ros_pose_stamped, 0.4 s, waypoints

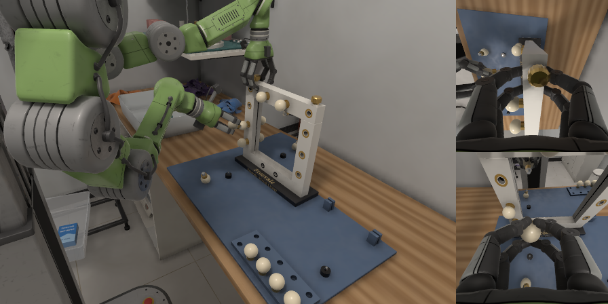R 503 75 1004, 84 2 -54, 3 -100 1, 0, tips 22 -7 143, 18 9 144, -18 3 141, -18 -6 143. L 630 119 1108, 6 0 -100, 100 5 6, 26, tips 19 23 145, 18 -19 143, -18 -19 143, -18 23 145. Base. Camera 40 -646 1391, 46 74 -50, 86 -52 2
right_pose: {position: {x: 0.5026, y: 0.0747, z: 1.0043}, orientation: {x: -0.878, y: -0.013, z: -0.479, w: 0.003}}
right_gripper: {position: 0.0002}
right_thumb: {thumb_x: 0.0219, thumb_y: -0.0070, thumb_z: 0.1432}
right_index: {index_x: 0.0184, index_y: 0.0091, index_z: 0.1442}
right_middle: {middle_x: -0.0184, middle_y: 0.0029, middle_z: 0.1411}
right_ring: {ring_x: -0.0184, ring_y: -0.0063, ring_z: 0.1431}
left_pose: {position: {x: 0.6301, y: 0.1187, z: 1.1081}, orientation: {x: 0.690, y: 0.723, z: 0.020, w: 0.022}}
left_gripper: {position: 0.0264}
left_thumb: {thumb_x: 0.0188, thumb_y: 0.0232, thumb_z: 0.1446}
left_index: {index_x: 0.0184, index_y: -0.0192, index_z: 0.1429}
left_middle: {middle_x: -0.0184, middle_y: -0.0192, middle_z: 0.1428}
left_ring: {ring_x: -0.0184, ring_y: 0.0233, ring_z: 0.1446}
base: {forward: 0.0000, left: 0.0000, turn_left: 0.000}

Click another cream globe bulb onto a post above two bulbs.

right_pose: {position: {x: 0.5506, y: 0.1372, z: 1.0286}, orientation: {x: -0.803, y: -0.018, z: -0.596, w: 0.010}}
right_gripper: {position: 0.0000}
right_thumb: {thumb_x: 0.0184, thumb_y: 0.0234, thumb_z: 0.1207}
right_index: {index_x: 0.0184, index_y: -0.0369, index_z: 0.1042}
right_middle: {middle_x: -0.0184, middle_y: -0.0352, middle_z: 0.1076}
right_ring: {ring_x: -0.0184, ring_y: 0.0368, ring_z: 0.1051}
left_pose: {position: {x: 0.6303, y: 0.1194, z: 1.0946}, orientation: {x: 0.689, y: 0.725, z: 0.017, w: 0.019}}
left_gripper: {position: 0.0119}
left_thumb: {thumb_x: 0.0186, thumb_y: -0.0166, thumb_z: 0.1215}
left_index: {index_x: 0.0184, index_y: 0.0280, index_z: 0.1104}
left_middle: {middle_x: -0.0184, middle_y: 0.0275, middle_z: 0.1104}
left_ring: {ring_x: -0.0184, ring_y: -0.0282, ring_z: 0.1092}
